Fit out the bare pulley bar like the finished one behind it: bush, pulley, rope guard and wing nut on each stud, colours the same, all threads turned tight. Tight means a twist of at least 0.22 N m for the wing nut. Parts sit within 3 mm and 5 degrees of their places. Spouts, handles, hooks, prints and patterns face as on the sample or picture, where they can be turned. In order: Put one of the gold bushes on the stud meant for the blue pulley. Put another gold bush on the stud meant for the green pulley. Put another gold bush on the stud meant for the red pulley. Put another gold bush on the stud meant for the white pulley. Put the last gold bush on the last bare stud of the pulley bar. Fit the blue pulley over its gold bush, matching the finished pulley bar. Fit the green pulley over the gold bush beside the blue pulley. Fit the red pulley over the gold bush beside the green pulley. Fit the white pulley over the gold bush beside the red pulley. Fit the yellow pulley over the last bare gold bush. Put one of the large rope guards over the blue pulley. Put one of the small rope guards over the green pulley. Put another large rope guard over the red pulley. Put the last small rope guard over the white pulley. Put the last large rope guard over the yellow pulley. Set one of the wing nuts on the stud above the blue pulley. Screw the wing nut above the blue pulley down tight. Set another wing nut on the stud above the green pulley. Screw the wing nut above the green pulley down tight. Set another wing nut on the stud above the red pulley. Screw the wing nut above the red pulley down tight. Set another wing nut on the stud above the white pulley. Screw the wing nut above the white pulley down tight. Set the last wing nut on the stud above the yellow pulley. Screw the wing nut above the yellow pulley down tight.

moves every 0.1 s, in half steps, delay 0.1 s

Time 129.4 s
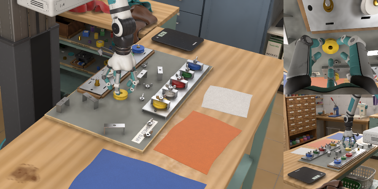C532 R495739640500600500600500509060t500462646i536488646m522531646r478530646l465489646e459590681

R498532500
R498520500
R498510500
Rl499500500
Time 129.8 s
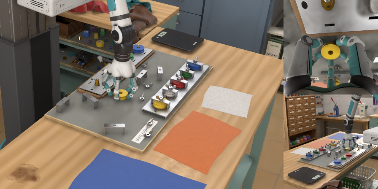C532 R494745640500600500600500509059t500462647i535489646m522531646r478530646l465488646e461593678

hold
Rt500502500i499500500m499499500r501499500l501501500
Rt500505500i496501500m497496500r502496500l504502500
Rt500505500
Rt500505500r502496500l505501500
Rt500501500i499500500m501500500r502497500l500499500
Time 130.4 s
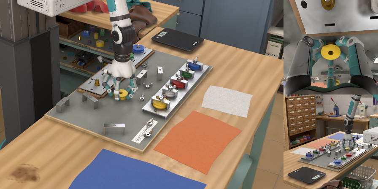C532 R495745640500600500600500509052t500466647i533489646m520528647r480527647l467490647e461593678

Rt500504498i495502498m497495498r503496498l506502498
Rt500509496i489504496m493490495r507491495l511504495
Rt500512495i485505494m490486493r509487493l516505493
Rm491487494r509488494
Rm491488495l514504495
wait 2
R498482500
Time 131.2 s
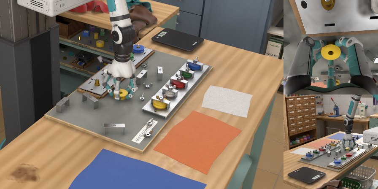C532 R495745640500600500600500509049t500467646i531490646m520527646r481526646l468490646e461593678

R496462502
R485436508500498500500
R469424515500496500500
R445434530500494500500
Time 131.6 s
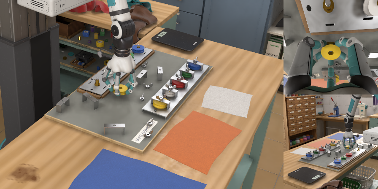C532 R493735641500600500599500510049t500467646i531490646m519527646r481526646l468490646e455585684

R422458543502494500500
R410484546502494500500
R416502543
R443516530500496502500
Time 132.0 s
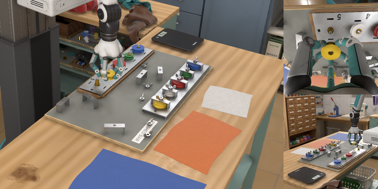C532 R477728649501600500599499514049t500467646i531490646m519527646r481526646l468490646e445576689

R469522515
R488516505
R496506502
hold
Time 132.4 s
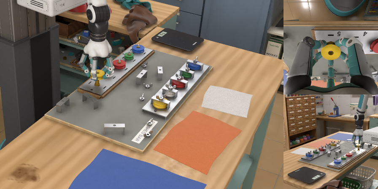C532 R471732652500600500599500516049t500467646i531490646m519527646r481526646l468490646e446577688

hold
hold
R498502502
R498506502
R498508500
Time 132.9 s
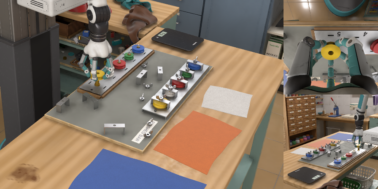C532 R471732653500600500599500516049t500467646i531490646m519527646r481526646l468490646e446577687

R498508500
R498510500i486505494r507488495l514503495
R498510502
R500506500
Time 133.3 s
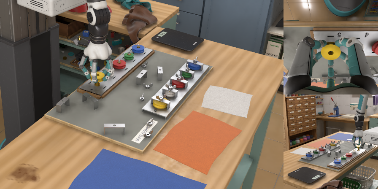C532 R471735653500600500599500516049t500467646i531490646m519527646r481526646l468490646e447579686

R502500498
R500500500
R498500504
R496500504
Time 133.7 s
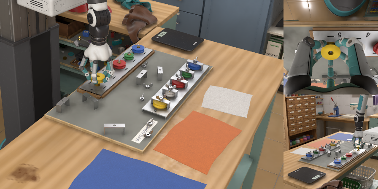C532 R471735652500600500599500516049t500467646i531490645m519527646r480526646l468490646e447579686

R494500505
R492500501
R494500497i487505495m493487495r509489495l515504494
R498498496
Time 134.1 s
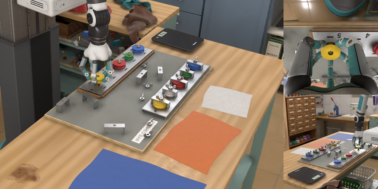C532 R471735653500600500599500516049t500468646i531490645m519527646r480526646l468490646e447579686

R500498498
R502500500
R502500502
R500504504
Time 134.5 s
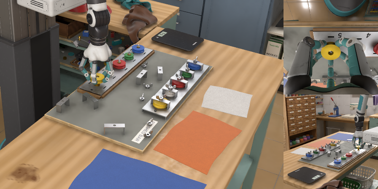C532 R471736652500600500599500516049t500468646i531490646m519527646r481526646l468490646e448579685

R498508502
R496510502
R498510500
R498510500
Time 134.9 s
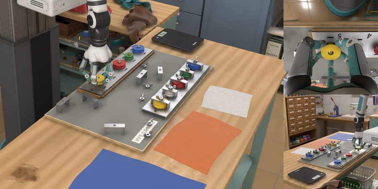C532 R471737653500600500599500516049t500468646i531490646m519527646r481526646l468490646e449581684

R498510500
R498508500
R498504500
hold
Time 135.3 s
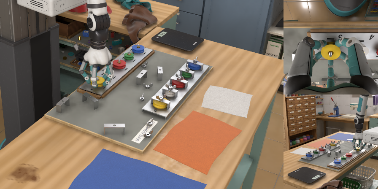C532 R471740652500600500599500516049t500468646i531490646m519527646r481526646l468490646e449582683

hold
Rt500506498i492502497m496493497r505494497l508502497
R498500502t500501500i499500500m500499500r500499500l501500500
Rt500499500i501500500m500501500r500501500l499500500
Rm500501500r499501500
R498500500t500499500i501500500m500501500l499500500
Rm501501500r499501500
Rt500495500i504499500m503503500r497503500l496498500
hold
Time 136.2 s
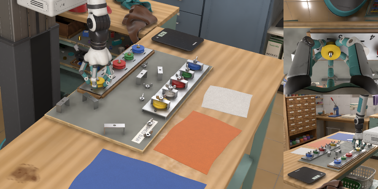C532 R471740653500600500599500516054t500465647i533489646m521529646r479528646l466490646e449582683

Rr498503500
hold
Rt500499500
Ri501500500l499500500
Rm500501500r500501500
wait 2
R498484500
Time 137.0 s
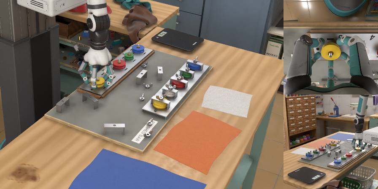C532 R471740653500600500599500516063t500460647i538488646m523532647r477532646l462488646e449582683

R498466498t500498500i502499500m502502500r498502500l498499500
R501448488498508498500t500495500i505498500m504504500r496504500l495498500
R507440473498516496500t500491500i509497500m505507500r495507500l492497500
R514452446497526494500m505506500r495506500l493498500
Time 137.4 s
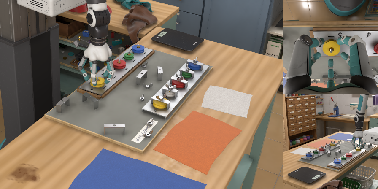C532 R471732651501600499599499512070t500457647i540487646m525535647r475534646l459487646e445577688

R520472423497532494500
R523490411495534494500
R522496409493536493500
R523498411493536493500
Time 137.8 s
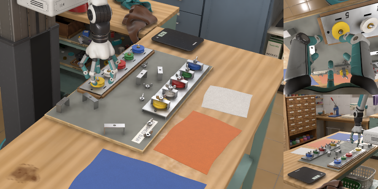C532 R476727634504600496599495489082t500451647i547485646m529540647r471539646l454485646e444579683

R523498413493536495500
R523498413493534495500
R525498411491534495500
R525498411491536495500
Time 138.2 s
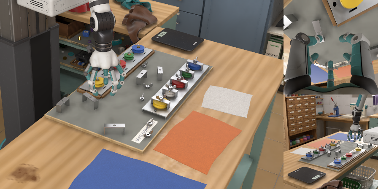C532 R482727615507599490593490464082t500451647i547485646m529540647r471539646l454485646e446586676

R525498413492536497500
R525500413492536497500
R525502413490534497500
R522508419490532497500
